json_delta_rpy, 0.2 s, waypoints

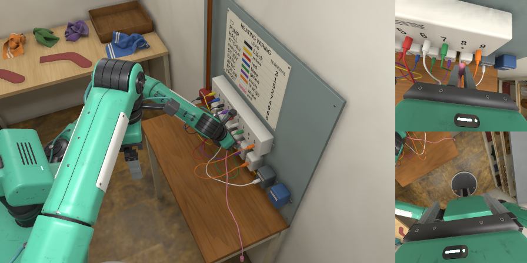R 348 5 1533, 0 0 -100, 0 -100 0, 110. L 698 347 1095, 60 17 -78, 27 -96 0, 13. Base. Camera 417 -467 2110, 10 66 -74, 99 -16 -1

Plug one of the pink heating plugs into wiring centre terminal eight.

{"right": {"position": {"x": -0.3, "y": 0.0, "z": 0.1}, "rotation": {"roll": 0.1, "pitch": -0.1, "yaw": 0.0}}, "left": {"position": {"x": 0.0, "y": 0.1, "z": 0.0}, "grip": 0.00}}
